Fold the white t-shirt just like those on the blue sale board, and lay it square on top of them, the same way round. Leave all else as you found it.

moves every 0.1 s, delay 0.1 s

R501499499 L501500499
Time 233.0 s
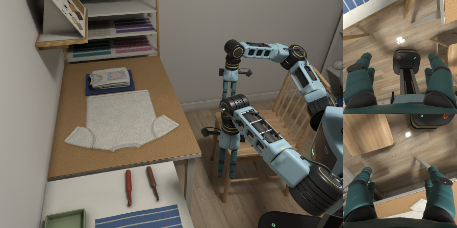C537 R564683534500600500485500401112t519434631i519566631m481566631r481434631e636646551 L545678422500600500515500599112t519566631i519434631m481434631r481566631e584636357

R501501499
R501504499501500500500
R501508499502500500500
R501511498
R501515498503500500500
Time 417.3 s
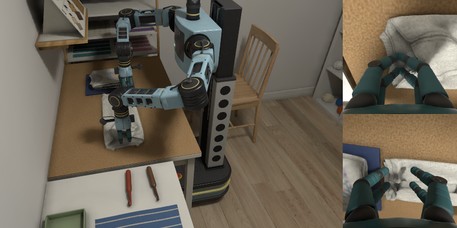C537 R437700572498600499536500407043t519470631i519530631m481529631r481470631e436634648 L447710482500600500477500597000t518503631i519493633m481495632r481505631e517634458

L501500501t500483491i500527485m500525485r500475486
L501501501t500473484i500538473m500537473r500464474
L501503501t500472482i500540469m500539470r500462470
L501503501r500462471
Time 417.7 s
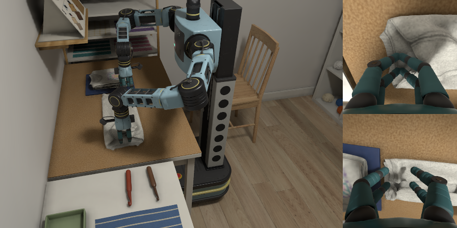C537 R437700572498600499536500407043t519470631i519530631m481529631r481470631e436634648 L448710482500600500477500597000t518504631i519494632m481495631r481505631e517634458

L501504501i500540469
L501504501
L501504501
Lt500473483i500541469m500539470r500462471
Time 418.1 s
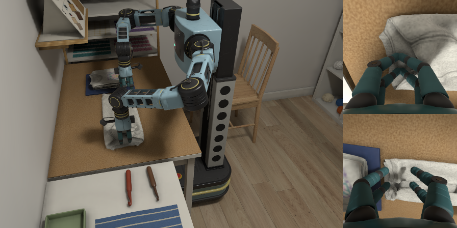C537 R437700572498600499536500407043t519470631i519530631m481529631r481470631e436634648 L448711482500600500477500597000t518503631i519494632m481496631r481505631e517635458

L501503501
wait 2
L501502501
hold
L501503500
hold
L501502499
L501502498
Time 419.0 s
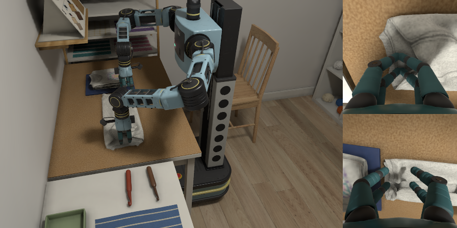C537 R437700572498600499536500407043t519470631i519530631m481529631r481470631e436635648 L448711482500600500477500597000t518503631i519494632m481496632r481505632e517635458

L501502497r500461470
L502503497500500500500
L502503496
L502503496
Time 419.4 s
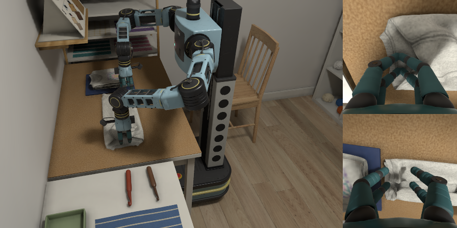C537 R437700572498600499536500407043t519470631i519530631m481529631r481470631e436635648 L448711481500600500477500597000t518503631i519494632m481496632r481506632e518635458

L502502496500500500500
L502503495
L502503495
L502503495
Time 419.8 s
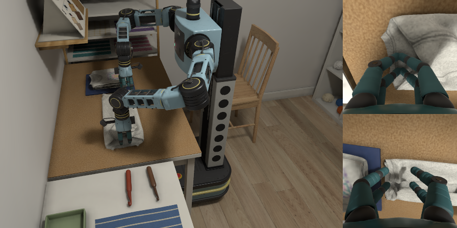C537 R437700572498600499536500407043t519470631i519530631m481529631r481470631e436635648 L448711480500600500477500597000t518503631i519494632m481497632r481506632e518635458

L502503495
hold
L502503495
L502503495
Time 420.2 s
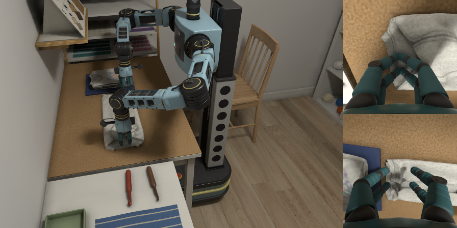C537 R437700572498600499536500407043t519470631i519530631m481529631r481470631e436635648 L448711479499600500477500597000t518503631i519494632m481497632r481506632e519635458

L503503495
L503503495
L503503495
hold
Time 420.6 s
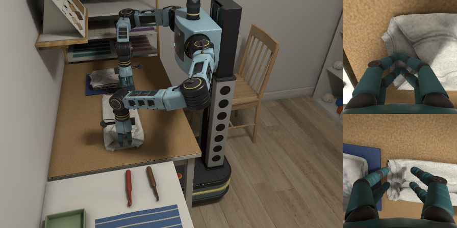C537 R437700572498600499536500407043t519470631i519530631m481529631r481470631e436635648 L448711478499600500477500597000t518503631i519494632m481497632r481506632e519635458

L502503496
L502503496
L502503495
L502503495
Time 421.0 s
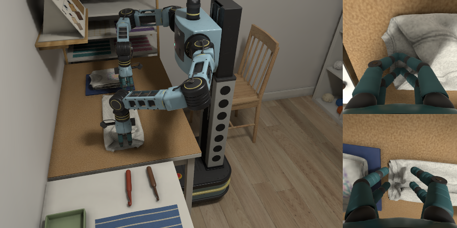C537 R437700572498600499536500407043t519470631i519530631m481529631r481470631e436635648 L448711477499600500477500597000t518503631i519494632m481497632r481506632e520634458

L502503495
L502503496
L503503496
L503503496
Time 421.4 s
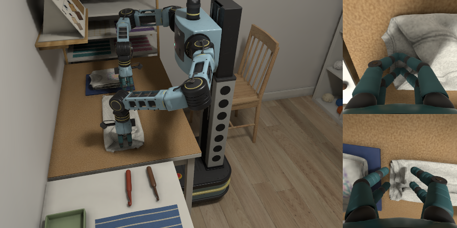C537 R437700572498600499536500407043t519470631i519530631m481529631r481470631e436635648 L449711476499600500477500597000t518503631i519494632m481497632r481506632e520634457

hold
L502503497
hold
hold
hold
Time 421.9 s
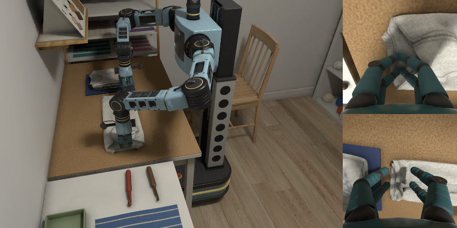C537 R437700572498600499536500407043t519470631i519530631m481529631r481470631e436635648 L449711476499600500477500597000t518503631i519494632m481497632r481506632e521634457

L502500498
L502496499
L501490499
Rt500499500i500501500m500501500 L500482501t500474483i500539470m500538470r500462471
L499476503500500499500t500480488i500532478m500529479r500470479
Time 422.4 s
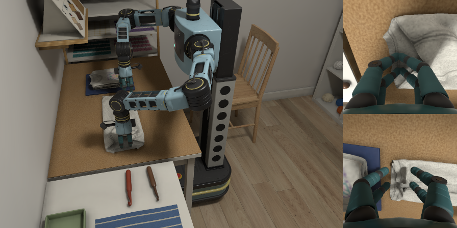C537 R437700572498600499536500407043t519470631i519530631m481529631r481470631e436635648 L449709475500600500477500597000t518503631i519494633m481496632r481505632e521634457

R501500502r500499500 L498474506t500494496i500514492m500511493r500487493
L494475513t500509500i500495498m500493499r500506499
R500501501499500500500i500501500m500501500 L489477522500500499500t500506500i500498498m500496499r500503499
L483479535t500512500i500490499m500489499r500511499
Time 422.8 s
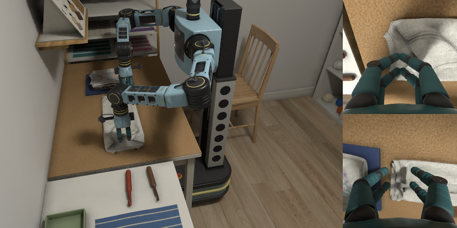C537 R437700572498600499536500407044t519469631i519530631m481530631r481470631e436635648 L448702477501600500477500597000t518507631i519492631m481493631r481507631e521633457

R500501501t500499500m500501500r500499500 L477481547500500498500t500505500i500495500m500494500r500505500
L474484555t500511500i500488500m500488500r500512500
R500501501i500501500m500501500 L472488559t500505500i500494500m500494500r500506500
L473492559501500499500t500508500i500491500m500491500r500509500e451497520
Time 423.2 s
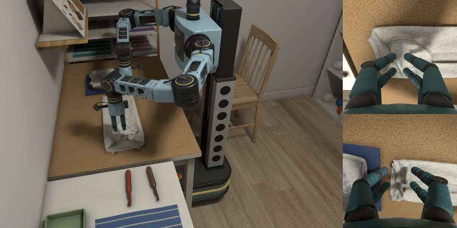C537 R437701572498600499536500407046t519469631i519531631m481531631r481469631e436635649 L441696491502600500477501597018t518518631i519483631m481483631r481517631e511632459

R500501501499500500500t500499500m500501500r500499500 L475496557e454498522
Ri500501500 L476499555500500500500t500506500i500494500m500493500r500506500
Rm500501500r500499500 L477500554t500505500i500494500m500494500r500505500
L476501554t500505500i500495500r500505500
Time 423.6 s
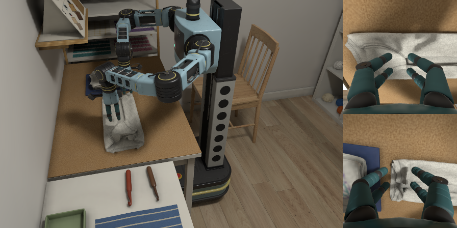C537 R437701572498600498536499407047t519468631i519531631m481531631r481469631e436635649 L432695508503600500477501597032t518524631i519476631m481476631r481524631e496632466

R501500501t500499500i500501500m500501500r500499500 L476501554t500505500i500495500m500495500r500505500
R501501501499500500500 L477502554500500500500r500504500
Ri500501500m500501500r500499500 L477502554t500504500i500495500m500495500r500505500
R500501501 L478503554
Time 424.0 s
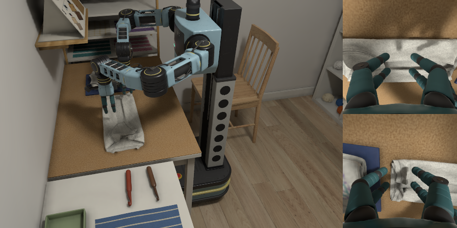C537 R437701572498600498536499407048t519467631i519532631m481532631r481468631e436635649 L424696524504600500477501597043t518530631i519471631m481471631r481529631e483633475

Rt500499500i500501500m500501500r500499500 L479504554499500501500t500504500i500496500m500496500r500504500
L481504554i500497500
Ri500501500m500501500r500499500 L482505554
R501501500499500500500 L485507552
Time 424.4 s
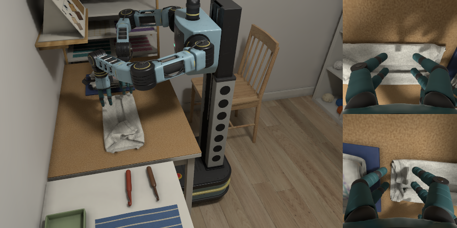C537 R437701572498600497536498407050t519467631i519533631m481533631r481467631e436635649 L417697541504600499477502597051t518534631i519467631m481467631r481533631e472634489

L487509549499500501500
L489510544
Ri500501500m500501500r500499500 L491511539
R500500500 L493510532
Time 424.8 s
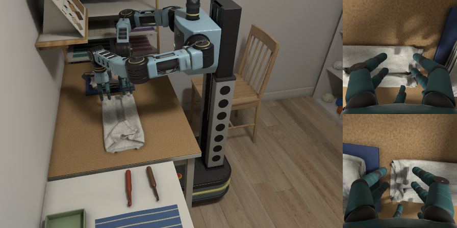C537 R437702572498600496536497407050t519467631i519533631m481533631r481467631e436636650 L412700556504600498477503597052t518534631i519466631m481466631r481533631e466636503

L495509525
L497506518
R501500500 L498504512500500500500
L500502507
